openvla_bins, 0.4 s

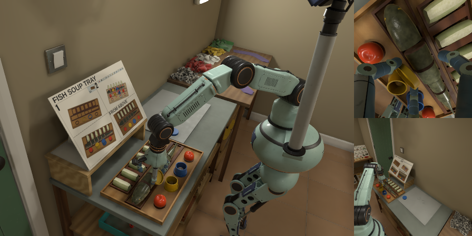R -98 234 1079, -16 80 58, -7 -59 80, 75, tips 0 -31 147, 50 29 147, -40 26 148. Base. Camera 885, 11 -82 -56

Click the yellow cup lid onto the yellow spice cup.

131 104 121 125 110 130 108 128 128 128 128 128 128 128 128 128 128 128 128
